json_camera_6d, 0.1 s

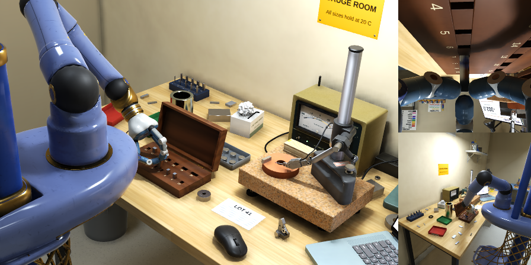R -105 80 1664, 53 83 -14, 85 -51 15, 8, tips 0 -13 133, 11 7 133, -8 4 131. Base. Camera 942, 3 -87 -48
{"arm": {"position": [-0.105, 0.080, 1.664], "rotation": [-0.052, 0.203, 0.978, 0.845, -0.513, 0.152], "gripper": 0.008, "thumb": [0.000, -0.013, 0.133], "index": [0.011, 0.007, 0.133], "middle": [-0.008, 0.004, 0.131]}, "base": [0.000, 0.000, 0.000]}

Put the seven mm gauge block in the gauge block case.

{"arm": {"position": [-0.102, 0.083, 1.661], "rotation": [-0.053, 0.202, 0.978, 0.845, -0.512, 0.152], "gripper": 0.000, "thumb": [0.000, -0.011, 0.131], "index": [0.009, 0.003, 0.131], "middle": [-0.008, 0.004, 0.131]}, "base": [0.000, 0.000, 0.000]}
